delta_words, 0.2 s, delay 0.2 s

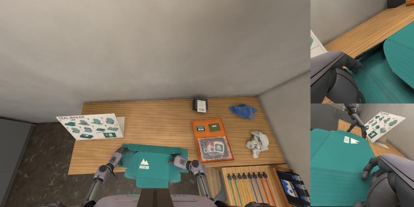R 151 961 -148, -24 96 -11, -88 -17 43, 28, tips 16 17 109, 24 76 109, 5 44 74, -11 40 66, -27 38 60. L -262 979 -103, 26 97 2, -28 9 -96, 96, tips 14 19 119, 26 -105 124, 5 -106 125, -16 -107 122, -40 -102 103. Base. Head 0 69. Camera 1793, 0 93 36, 100 0 0

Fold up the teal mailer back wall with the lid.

R right 5 up 57 away 56 tipnear 3 ccw 5 tipleft 2 open 1t500500500i500502501m500500500r500500500 L right 3 down 10 near 3 tipnear 1 ccw 1 tipright 1t502497502i500500500m500500500r500502502 B500500500 E500500
